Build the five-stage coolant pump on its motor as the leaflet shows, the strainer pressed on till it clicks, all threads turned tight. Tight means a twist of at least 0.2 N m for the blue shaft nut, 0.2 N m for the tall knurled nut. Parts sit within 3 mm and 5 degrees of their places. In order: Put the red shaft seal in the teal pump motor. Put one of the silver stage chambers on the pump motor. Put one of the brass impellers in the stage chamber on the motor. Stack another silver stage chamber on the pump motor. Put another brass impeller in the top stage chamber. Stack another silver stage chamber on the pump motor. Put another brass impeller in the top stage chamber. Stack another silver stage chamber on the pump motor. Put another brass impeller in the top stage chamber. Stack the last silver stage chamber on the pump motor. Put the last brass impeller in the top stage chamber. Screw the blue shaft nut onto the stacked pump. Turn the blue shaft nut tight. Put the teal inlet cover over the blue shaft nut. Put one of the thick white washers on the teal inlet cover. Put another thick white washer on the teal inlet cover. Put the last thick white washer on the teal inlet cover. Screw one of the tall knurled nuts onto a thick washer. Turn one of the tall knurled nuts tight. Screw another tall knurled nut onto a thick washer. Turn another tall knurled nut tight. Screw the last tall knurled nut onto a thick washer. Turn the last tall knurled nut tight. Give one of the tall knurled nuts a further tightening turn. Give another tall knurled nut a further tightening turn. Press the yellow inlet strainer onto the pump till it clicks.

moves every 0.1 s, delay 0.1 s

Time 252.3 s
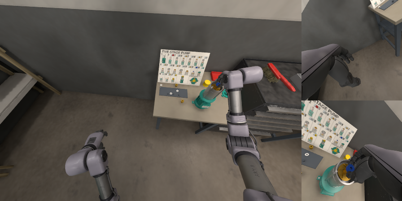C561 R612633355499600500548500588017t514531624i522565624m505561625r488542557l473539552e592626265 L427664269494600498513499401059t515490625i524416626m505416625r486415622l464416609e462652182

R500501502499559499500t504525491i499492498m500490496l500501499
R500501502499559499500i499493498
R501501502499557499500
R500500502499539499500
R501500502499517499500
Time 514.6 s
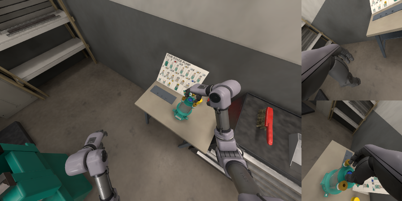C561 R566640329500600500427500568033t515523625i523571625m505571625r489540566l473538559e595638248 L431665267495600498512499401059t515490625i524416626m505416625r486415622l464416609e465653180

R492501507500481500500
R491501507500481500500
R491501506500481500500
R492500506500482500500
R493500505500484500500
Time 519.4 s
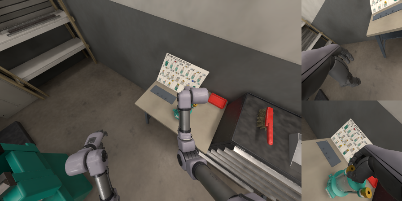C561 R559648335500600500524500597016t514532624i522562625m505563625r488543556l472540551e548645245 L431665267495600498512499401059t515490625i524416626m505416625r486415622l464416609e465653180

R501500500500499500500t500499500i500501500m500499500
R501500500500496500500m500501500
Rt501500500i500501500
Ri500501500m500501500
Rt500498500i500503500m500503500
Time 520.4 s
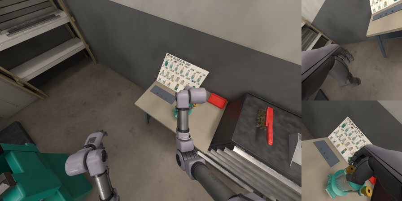C561 R559648335500600500526500597028t514525624i522568625m505569625r488542556l472540551e548646245 L431665267495600498512499401059t515490625i524416626m505416625r486415622l464416609e465653180

R501499500500466500500t501501500i500501500r500499506l500499505
R502499499500458500500r500499505l500499504
R501499499500456500500r500499504l500499503
R500500499500456500500
R500500500500458501500l500500501
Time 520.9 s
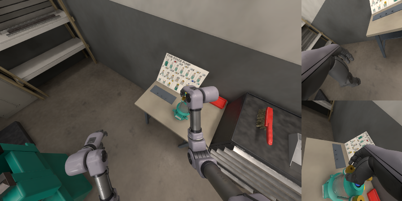C561 R559648334501600500463500593028t515525624i522569625m505569625r489540565l473538559e571645248 L431665267495600498512499401059t515490625i524416626m505416625r486415622l464416609e465653180

R501499500500473501500
R501499500500489501500
hold
hold
Rm500499500
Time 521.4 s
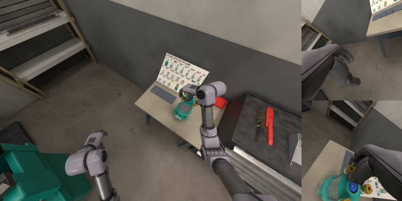C561 R559648334500600500435500576028t515525624i522569625m505569625r489540566l473538559e579642250 L431665267495600498512499401059t515490625i524416626m505416625r486415622l464416609e465653180

Rt500503500i500497500m500496500
hold
Rt500503500m500496500
Rt500503500i500497500m500496500
Rm500496500
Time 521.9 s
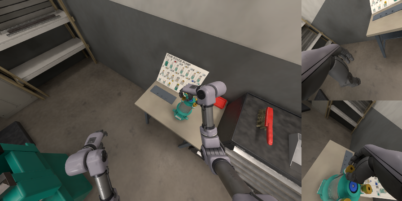C561 R559648334500600500435500576022t515528624i522566625m505565625r489540566l473538559e579642250 L431665267495600498512499401059t515490625i524416626m505416625r486415622l464416609e465653180

Rt500498500i500497500m500501500
Rt500501500i500501500m500499499
Rt501516496i500495499m500492497r500500499l500500499
Rt503529490i499487496m500485494r500500497l500500497
R500500500500501500500t504533486i499484494m500484492
R499500500500504500500m500484492r500500497l500500498
R499500500500508500500t502526490i499487496m500485494r500500497l500500498
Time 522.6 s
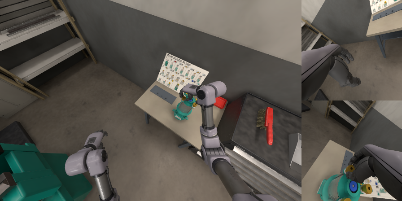C561 R559648334500600500436500577016t516531624i522563625m505562625r489540563l473538557e579643249 L431665267495600498512499401059t515490625i524416626m505416625r486415622l464416609e465653180

R500500500500510500500t502528489i499487496l500500498
R500500500500511500500t503526490i499488496r500500497l500500498
R500500501500511500500l500501498
R500500501500511500500r500501497l500501498
R500500501500511500500t506530487i499487495m500483492l500501498
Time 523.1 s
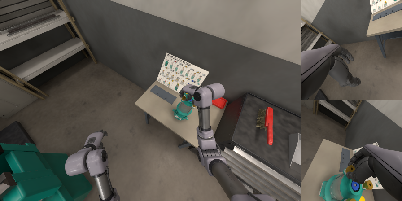C561 R559648334500600500451500587016t513531624i522562625m505563625r489540559l473538553e573645248 L431665267495600498512499401059t515490625i524416626m505416625r486415622l464416609e465653180

R501500501500510499500t507534485i499485495m500481491r500501498l500501498
R501500501500511499500t508537482i499484494m500479489r500501499
R501500501500511500500t509537482r500501499l500501499
R501500501500508500500r500502499
R502500501500505499500t510537482
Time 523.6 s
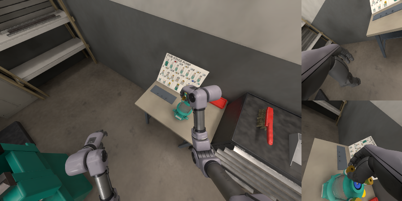C561 R559648334500600500468500595016t512531624i522561624m505563625r488542556l472540551e567646247 L431665267495600498512499401059t515490625i524416626m505416625r486415622l464416609e465653180

R502500501500504499500
R502500501500504500500
R502500501500504500500
R502500501500504500500
R501500501500505499500t510537482
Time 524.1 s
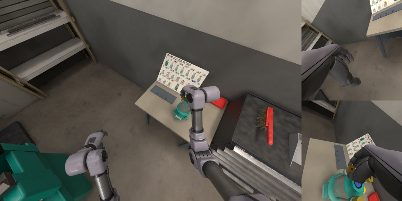C561 R559648334500600500474500596016t512531624i522561624m505563625r488543555l472540551e565646246 L431665267495600498512499401059t515490625i524416626m505416625r486415622l464416609e465653180

R501500501500505499500
R502500501500504500500
R502500500500504500500
R502500500500504500500
R501500501499504500500
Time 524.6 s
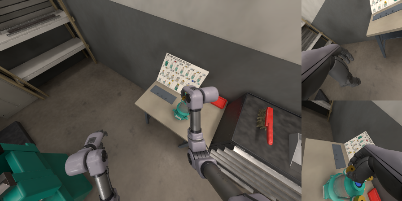C561 R559648334500600500481500598016t514531624i522561624m505563625r488543555l472540551e562647246 L431665267495600498512499401059t515490625i524416626m505416625r486415622l464416609e465653180

R502500501499507500500t510537481m500479489
R502500501500509499500
R501500500500508499500
R501500500500506500500
R502500500500505500500
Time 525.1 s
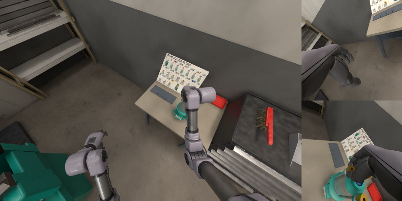C561 R559648334500600500492500600015t515531624i522561624m505563625r488543555l472540551e558646246 L431665267495600498512499401059t515490625i524416626m505416625r486415622l464416609e465653180

R502499500500504499500
R501500501500504499500
R501500501500504500500
R502499500500503500500
hold
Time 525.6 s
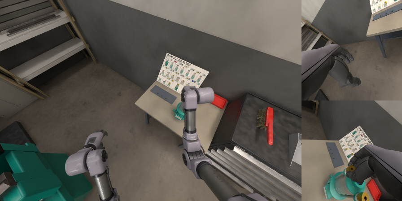C561 R559648334500600500498500600015t516531624i522561624m505563625r488543555l472540551e556646246 L431665267495600498512499401059t515490625i524416626m505416625r486415622l464416609e465653180

hold
Rt507536482
hold
R501500500500505500500
R501499500500509500500
R502499500500510500500
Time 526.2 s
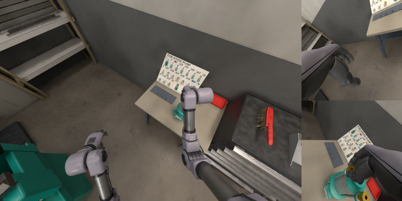C561 R559648334500600500504500600015t516532624i522561624m505563625r488543555l472540551e554646245 L431665267495600498512499401059t515490625i524416626m505416625r486415622l464416609e465653180

R502500501500510499500
R502500501500510499500
R502499500499510500500
R502499500499508500500
R502500500500506500500
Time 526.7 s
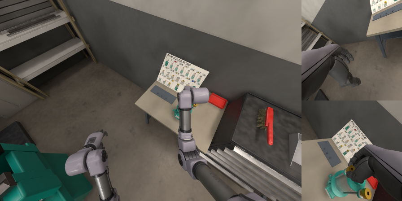C561 R559648335500600500519500598015t515531624i522561624m505563625r488543555l472540551e550646246 L431665267495600498512499401059t515490625i524416626m505416625r486415622l464416609e465653180

R502500500500505499500
R502499500500504499500
R502499500500504500500
R502500500500504500500
R502499500500504500500
